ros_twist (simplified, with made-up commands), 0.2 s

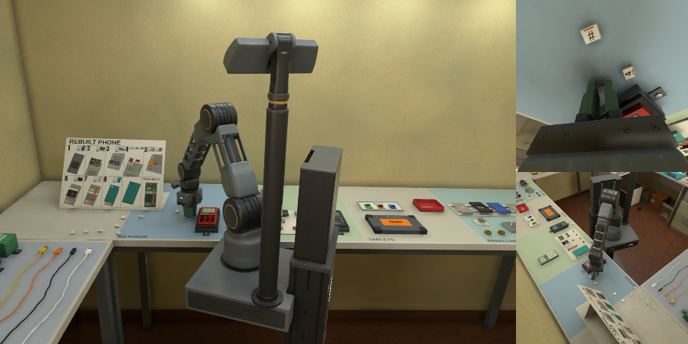R 373 -251 20, 0 0 -100, -29 -96 0, 12. Base. Camera -260 1043 735, 25 -90 -35, -96 -28 4

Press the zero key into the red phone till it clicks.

twist: {linear: {x: 0.000, y: -0.001, z: 0.066}, angular: {x: 0.00, y: 0.00, z: 0.00}}
gripper: {position: 0.000}
cmd_vel: {linear: {x: 0.000, y: 0.000}, angular: {z: 0.00}}
